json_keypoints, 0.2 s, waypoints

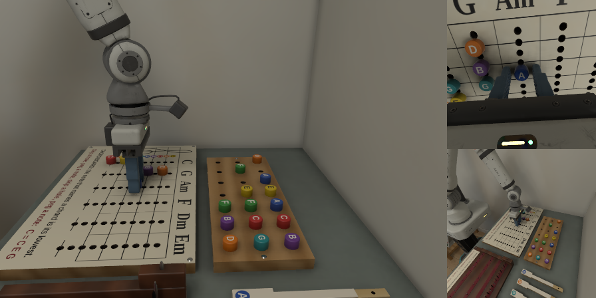R 451 137 14, -1 0 -100, 0 -100 0, 34. Camera 571 -434 305, 8 93 -37, 100 -7 2
{"arm": {"points": [452.1, 137.6, 134.0, 451.3, 164.0, 13.8, 451.3, 110.4, 14.1]}}

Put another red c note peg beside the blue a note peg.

{"arm": {"points": [452.0, 137.6, 135.4, 451.3, 164.0, 15.3, 451.4, 110.4, 15.5]}}
